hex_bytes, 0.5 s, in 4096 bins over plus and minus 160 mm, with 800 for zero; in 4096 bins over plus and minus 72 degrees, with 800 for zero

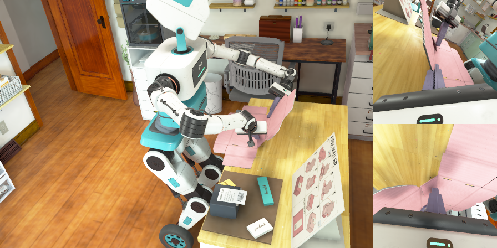R 217 1021 1314, 28 78 56, -95 14 28, 0. L 304 1018 1464, -54 44 -72, -80 -53 28, 2. Base. Camera 1846, -6 57 82, 99 11 0

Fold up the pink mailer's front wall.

A089DA54E8207C8752AFF800800800800800800FF5800800800
